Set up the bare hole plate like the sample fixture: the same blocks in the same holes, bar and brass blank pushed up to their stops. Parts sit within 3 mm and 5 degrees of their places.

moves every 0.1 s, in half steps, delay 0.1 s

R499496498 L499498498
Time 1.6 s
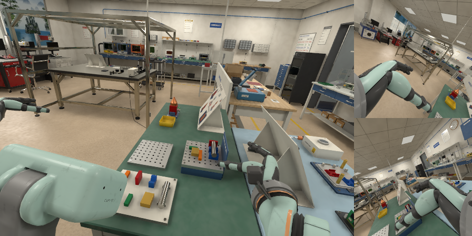C524 R541558330454525585584481551081t513490603i518589604m503590605e587607260 L403550365555528579582500443081t513510603i518411604m503411605e335573307

R499492496 L499492496
R498482492502500499500e499486490 L498480492502500499500e499482488
R497468490e497470482 L497468490e495462474
R497456488e497458476 L497458488e495446468
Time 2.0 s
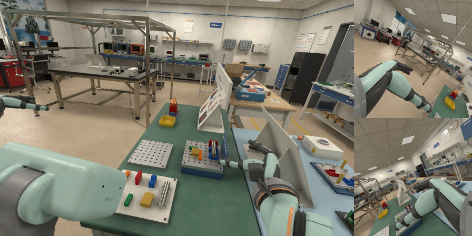C524 R541556330454524585584480551081t513490603i518589604m503590605e587605259 L403548364555527579582500443081t513510603i518411604m503411605e335571306

R498450492e497450474 L497450490e498438465
R499448496500500500500e495444476 L496446495e500436465
R500450500e495448476 L498450499500500500500e501438466
R500456500e496452478 L500458500e502440470
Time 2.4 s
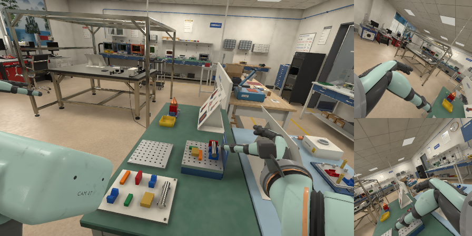C524 R541545328454524585584480551081t513490603i518589604m503590605e586594254 L403537363555527579582500443081t513510603i518411604m503411605e334558298

R499462498e496458478 L499462498e500444473
R499460496e496456478 L498460499e500444473
R499460498e496456480 L498460499e503444474
R499462498e496456480 L499464498e503444474
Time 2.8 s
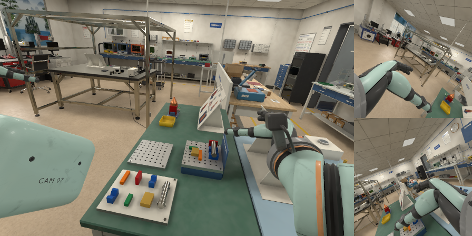C524 R541536328454524585584480551081t513490603i518589604m503590605e585583249 L403528363555527579582500443081t513510603i518411604m503411605e334545292

R499462498e496454480 L499462498e503442474
R500460500e496452480 L498458499e505440474
R500458500e497450482 L498460499e507440473
R499460498e497452482 L499462498e507440475
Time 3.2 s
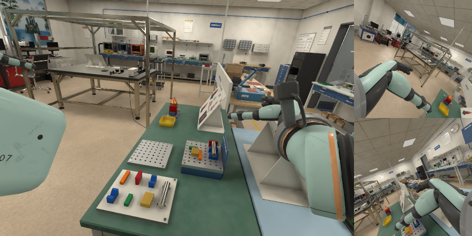C524 R541528329454524585584480551081t513490603i518589604m503590605e584573245 L403520363555527579582500443081t513510603i518411604m503411605e335532286

R499460498e497450482 L498460501e509438474
R500458500e497446482 L498458501e511436474
R498458501e497444482 L498458501e513436473
R498460501e495446483 L498460501e514436475
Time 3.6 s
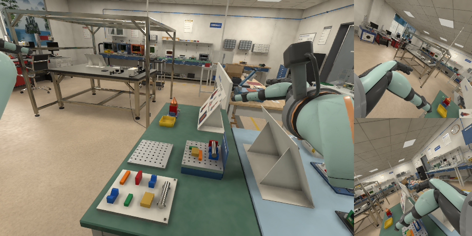C524 R541519329454524585584480551081t513490603i518589604m503590605e584562241 L403511364555527579582500443081t513510603i518411604m503411605e337518280

R501466502e497452484 L500468500498500501500e513440480
R501478502498500501500e499464488 L501478502e511448482
R501490502e498480494 L499490502e509468487
Le504490493
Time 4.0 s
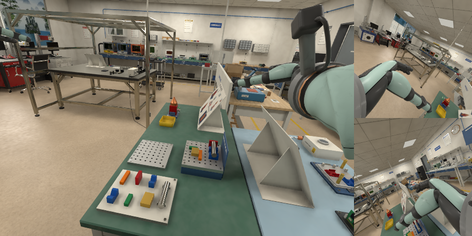C524 R541513330453525585584481551081t513490603i518589604m503590605e583551237 L403505364555528579582500443081t513510603i518411604m503411605e340505275

hold
hold
hold
hold
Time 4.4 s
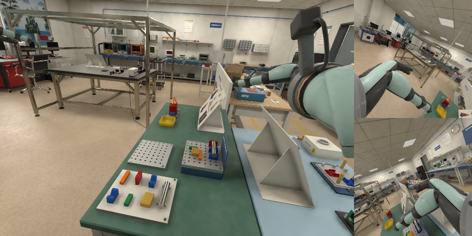C524 R541514331453525585584481551081t513490603i518589604m503590605e583551237 L403506365555528579582500443081t513510603i518411604m503411605e340504274

B500504496
B499513488
L494498500 B498524477
B498535467
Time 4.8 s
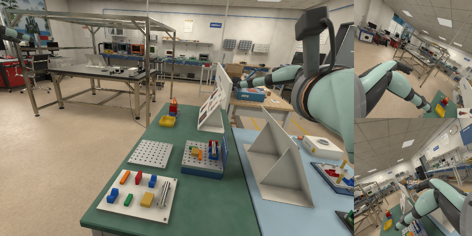C524 R542514328455524586585481549081t513490603i518589604m503590605e580551235 L405505366556528578581501441081t513510603i518411604m503411605e338504276

B498545458
B497553451
B497559445
B498562441
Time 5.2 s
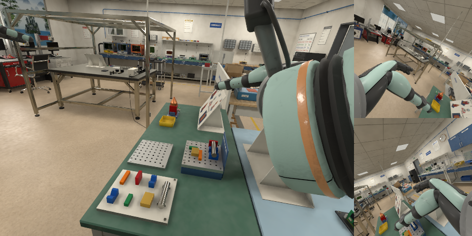C524 R530513318468525591591481537081t513490603i518589604m503590605e560550222 L399506375567528569572500431081t513510603i518411604m503411605e324505292

B498564439
B498564440
B498562442
B497557446
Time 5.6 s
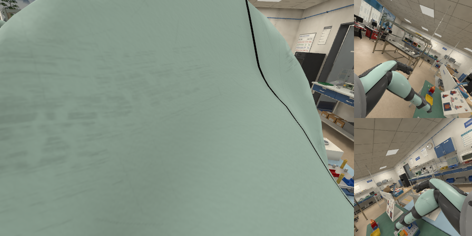C524 R515513307485525596596481520081t513490603i518589604m503590605e527551207 L397505387578528556558500418081t513510603i518411604m503411605e309504319

B497550452
B498542460
B498532470
B499521481
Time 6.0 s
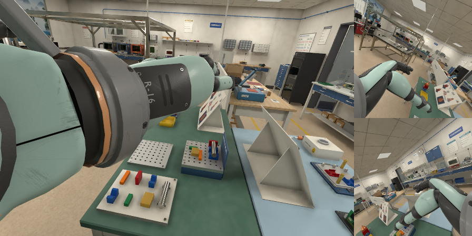C524 R502513302499525597598480506081t513490603i518589604m503590605e499551200 L396506397585528544546500411081t513510603i518411604m503411605e300504343

B500510491
B500504497
B501505497
B502509493
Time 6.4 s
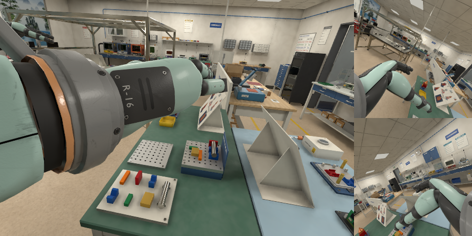C524 R501514301501525597598481504081t513490603i518589604m503590605e491551199 L398505398586528542544500410081t513510603i518411604m503411605e298503350

B504514490
B505519487
B506523484
B507528481
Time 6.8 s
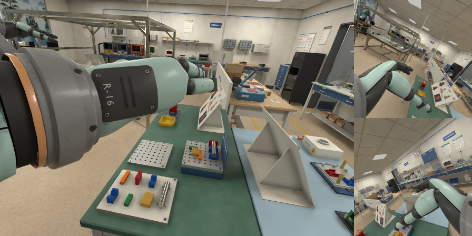C524 R497513302505525597598481500081t513490603i518589604m503590605e485550201 L398505404588528539540500409081t513510603i518411604m503411605e297504357

B508532479
B509535476
B510539472
B511543470
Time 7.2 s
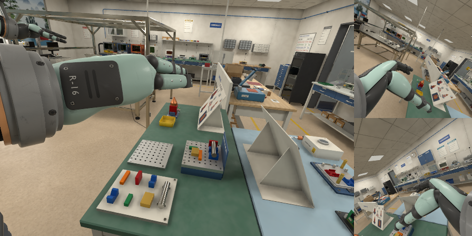C524 R491513306511525596598481493081t513490603i518589604m503590605e473551206 L399505414590528533534500406081t513510603i518411604m503411605e295504374

B512547468
B513551466
B515554463
B516556461
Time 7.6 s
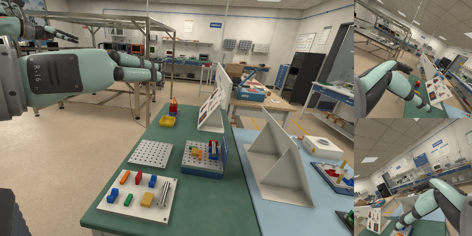C524 R482513312521525595597481483081t513490603i518589604m503590605e454551214 L401505429593528523524500403081t513510603i518411604m503411605e294504399

B516559459
B516561458
B517563456
B518565455
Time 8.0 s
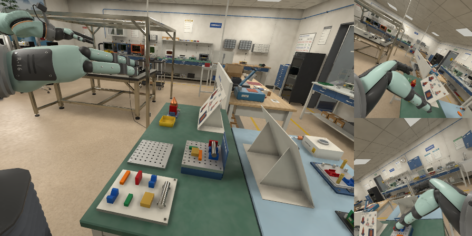C524 R472513322533525591594481471081t513490603i518589604m503590605e433551227 L407505448595528511512500401081t513510603i518411604m503411605e296504431

B519567454
B519569452
B520570451
B520571451
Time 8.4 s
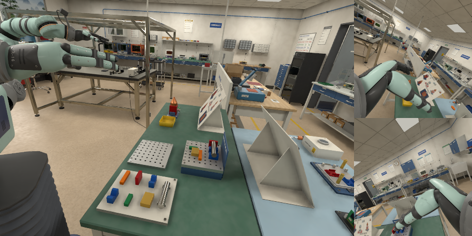C524 R462513333546525585589481458081t513490603i518589604m503590605e410551245 L416505468596528497497500400081t513510603i518411604m503411605e304504467

B520571451
B520571451
B520570451
B520571451
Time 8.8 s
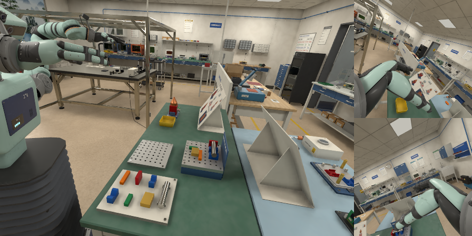C524 R454513348558525577581481445081t513490603i518589604m503590605e389551268 L428505488595528483482500402081t513510603i518411604m503411605e318504503

B519571451
B519569452
B519568453
B519567454
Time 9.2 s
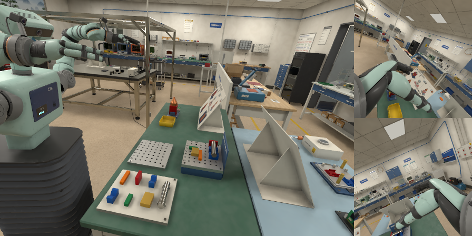C524 R447513363569525568572481433081t513490603i518589604m503590605e371551294 L443505505591528469467500405081t513510603i518411604m503411605e337504537

B518565455
B517563456
B517561458
B516559460
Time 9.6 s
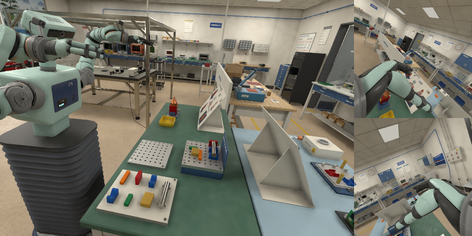C524 R444513377578525558562481424081t513490603i518589604m503590605e359551320 L460506518586528456455500411081t513510603i518411604m503411605e358504565

B515556462
B514553464
B513549465
B512546468
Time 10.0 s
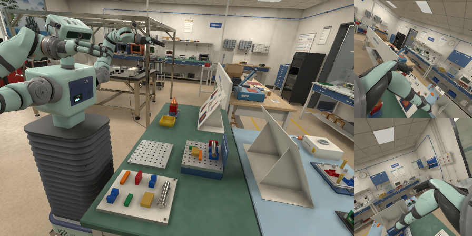C524 R443513390584525548553481417081t513490603i518589604m503590605e351551343 L475506529580528447445500417081t513510603i518411604m503411605e380504587

B512543471
B511539473
B509535475
B508531478
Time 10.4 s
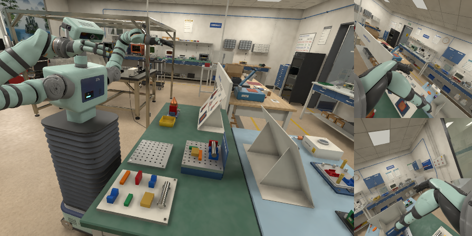C524 R443513399588525540545481413081t513490603i518589604m503590605e347551362 L487506534575528440437500422081t513510603i518411604m503411605e399504602

B507527481
B505523485
B504519488
B504514490
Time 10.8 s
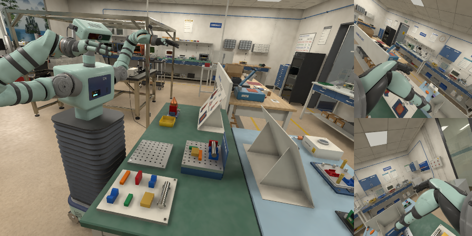C524 R443513405590525536541481411081t513490603i518589604m503590605e346551374 L495506538571528436433500426081t513510603i518411604m503411605e411504610

B503509493
B501505497
hold
hold
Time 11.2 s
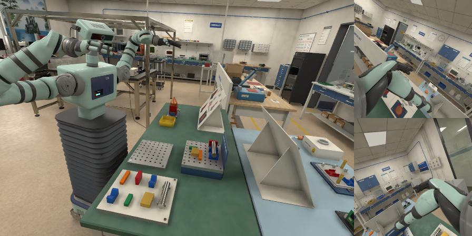C524 R444513407591525534539481410081t513490603i518589604m503590605e345551378 L498506538570528435432500427081t513510603i518411604m503411605e416504613

hold
hold
hold
hold
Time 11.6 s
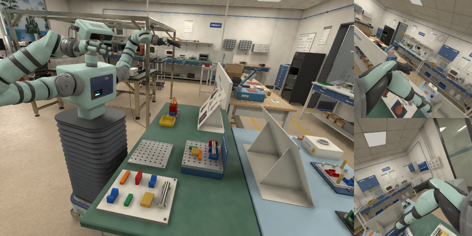C524 R443513406591525534539481410081t513490603i518589604m503590605e345551378 L497505538570528435432500427081t513510603i518411604m503411605e416504613

hold
hold
hold
hold
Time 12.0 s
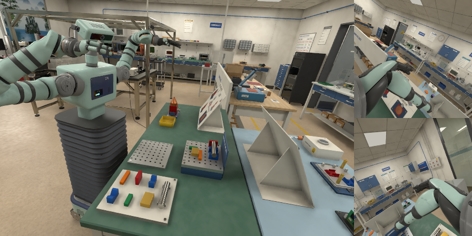C524 R443513406591525534539481410081t513490603i518589604m503590605e345551378 L497505538570528435432500427081t513510603i518411604m503411605e416504613

E492505
E470519
E444535
E430544
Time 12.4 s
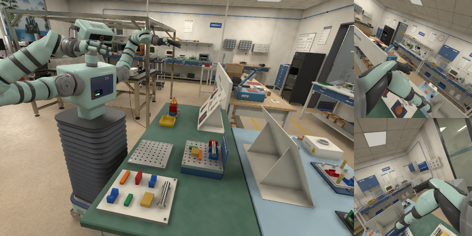C524 R444513406591525534539481410081t513490603i518589604m503590605e345551378 L497505538570528435432500427081t513510603i518411604m503411605e416504613

E438539
hold
hold
hold
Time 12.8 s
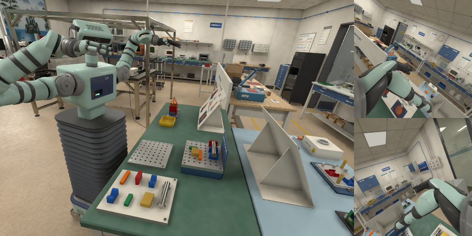C524 R443513406591525534539481410081t513490603i518589604m503590605e345551378 L497505538570528435432500427081t513510603i518411604m503411605e416504613

hold
hold
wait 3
R500500506503496500500
R505504514510490502500
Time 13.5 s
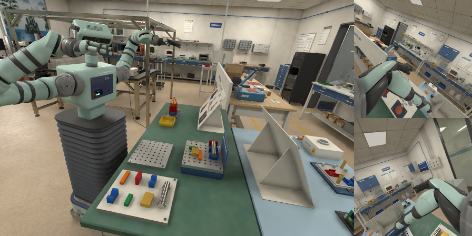C524 R443513406591525534539481410081t513490603i518589604m503590605e345551378 L497505538570528435432500427081t513510603i518411604m503411605e416504613

R509508524517484501500e501504499
R510512534527478502500e504506499
R513516543538472503500e503510497
R512514551548464502500e503514497
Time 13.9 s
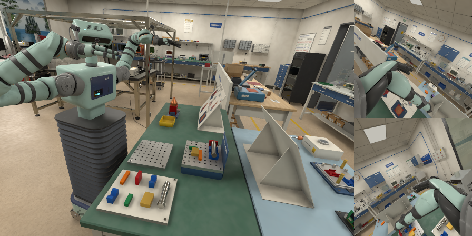C524 R446516412586520547550493413081t513490603i518589604m503590605e346552378 L497505538570528435432500427081t513510603i518411604m503411605e416504613

R509510557558460504500e506514497
R505504558571456505500e509518497 Le500498500
R501492557585454506500e512524495
R497480547597454508500e513526496
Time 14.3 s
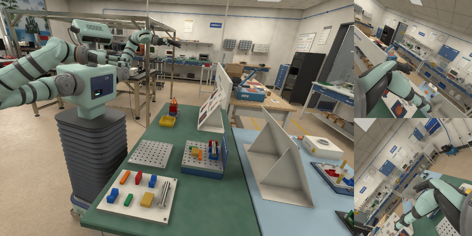C524 R448518424567495574572528436081t513490603i518589604m503590605e347554378 L497505538570528435432500427081t513510603i518411604m503411605e416504613

R499468528609456508500e511522498
R503460506620460512500e511522498
R509458478630462516500e517526498
R519466447635468519500e521528499
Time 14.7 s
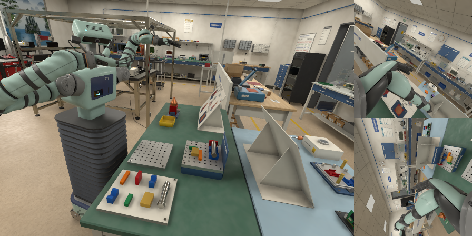C524 R448510430546438563580560501081t513490603i518589604m503590605e350558377 L497505538570528435432500427081t513510603i518411604m503411605e416504613

R534486416641474522500e517530498
R545514396643482525500e520524501
R555548383645492529500
R560588379642500532500
